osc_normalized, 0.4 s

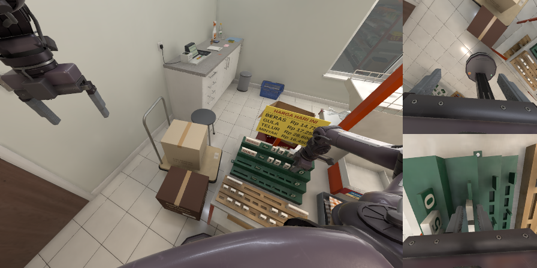R 362 -617 136, 0 0 -100, -76 65 0, 26. L 475 227 596, 0 0 -100, 0 -100 0, 110. Base. Head -14 48. Camera 132 -21 828, 65 -16 -74, -24 -97 0

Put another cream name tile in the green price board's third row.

[0.017, 0.147, 0.313, 0.000, 0.000, 0.000, 0.53, 0.000, 0.000, 0.000, 0.000, 0.000, 0.000, -1.00, 0.000, 0.000, 0.000, 0.000, 0.000]
